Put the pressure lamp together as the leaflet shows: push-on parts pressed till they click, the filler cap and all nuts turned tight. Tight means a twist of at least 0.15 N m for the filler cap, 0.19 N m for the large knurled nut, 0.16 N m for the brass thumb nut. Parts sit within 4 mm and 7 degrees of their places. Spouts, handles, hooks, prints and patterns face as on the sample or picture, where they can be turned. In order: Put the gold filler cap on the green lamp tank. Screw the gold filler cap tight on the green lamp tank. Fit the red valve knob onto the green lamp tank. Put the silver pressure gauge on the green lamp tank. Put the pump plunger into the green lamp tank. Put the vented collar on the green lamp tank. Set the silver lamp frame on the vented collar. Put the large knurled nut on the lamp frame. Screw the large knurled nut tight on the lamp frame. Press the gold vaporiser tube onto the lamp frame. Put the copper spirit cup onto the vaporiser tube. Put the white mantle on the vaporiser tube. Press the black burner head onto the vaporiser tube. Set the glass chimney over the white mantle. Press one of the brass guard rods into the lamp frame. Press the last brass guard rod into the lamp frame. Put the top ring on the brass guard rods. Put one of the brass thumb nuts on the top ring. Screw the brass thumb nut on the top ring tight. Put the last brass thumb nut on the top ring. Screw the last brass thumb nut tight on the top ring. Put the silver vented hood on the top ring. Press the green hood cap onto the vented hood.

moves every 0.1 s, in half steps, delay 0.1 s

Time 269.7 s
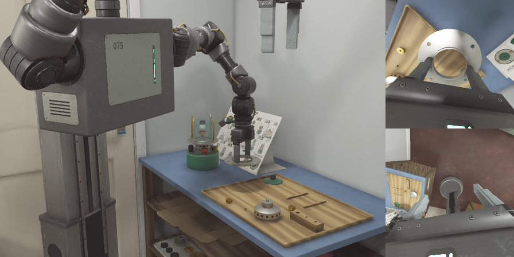C513 R538514448500600500448500415110e473449450 L543629666500600500552501585083e505509680

L447416596501482499500
L449416595500484500500
L447418596501484501500
L449418598501482501500
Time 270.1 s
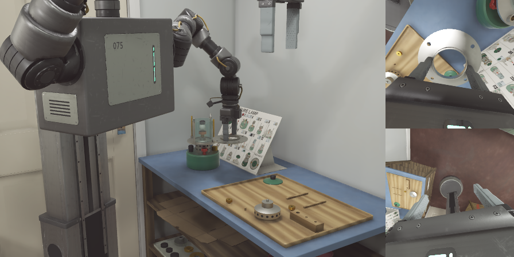C513 R538514447500600500448500415110e473449450 L534614683500600500543500590083e491500681

L449418598500482500500
L450418596500482500500
L447418596500482500500
L447418596500482500500
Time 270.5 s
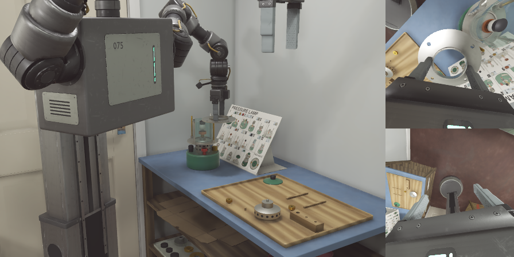C513 R538514448500600500448500415110e473449450 L523598703500600500531500595083e480489678

L449426595501482499500
L450440590503482500500
L457474578501484501500
L468514560501486501500
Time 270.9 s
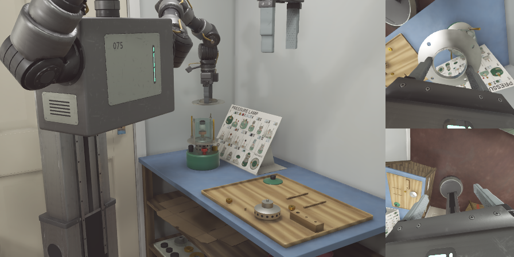C513 R538514447500600500448500415110e473449450 L512583722500600500518500598083e478483676

L481558540501488501500
L491580521500490500500e502574521
L496574507500492500500
L499554499
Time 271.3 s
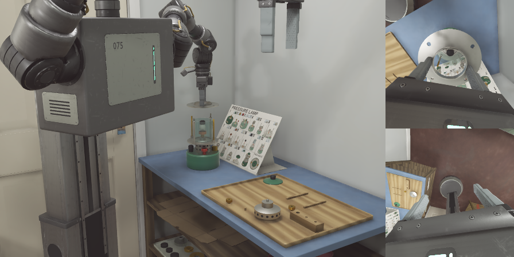C513 R538514448500600500448500415110e473449450 L508591732500600500510500600083e481493680

L499526499
L500506497
hold
hold
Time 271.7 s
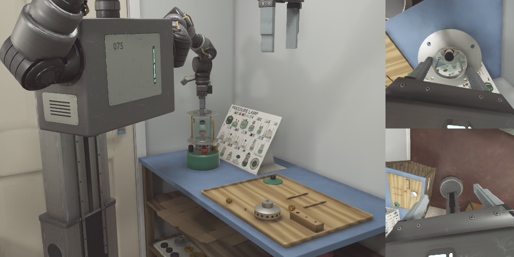C513 R538514448500600500448500415110e473449450 L507599732500600500508500600083e481500681

hold
L499506499499498501500
L499514499500498503500
L500518497
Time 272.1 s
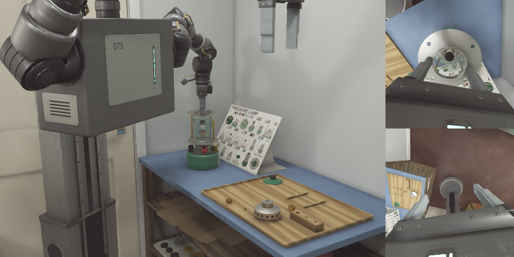C513 R538514448500600500448500415110e473449450 L507599732500600500507500600083e481500681

L499518499
L499516499
L499516499
L499516499
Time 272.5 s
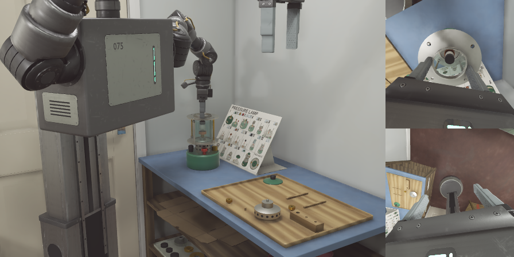C513 R538514447500600500448500415110e473449450 L507603732499600500507500600083e482503682

L499514499
hold
L500502500
hold
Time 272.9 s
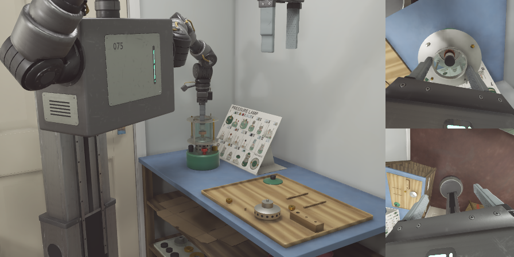C513 R538514448500600500448500415110e473449450 L507606732499600500507500600083e482505682

hold
hold
L500502500500500500510
L500502500500498500509
hold
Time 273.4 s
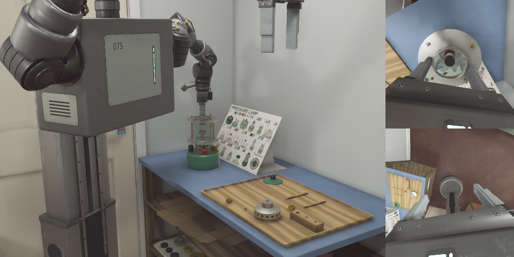C513 R538514447500600500448500415110e473449450 L507606732499600500507500600084e482505682

L500502500500500500500
L500492500
L500474500
L499446499
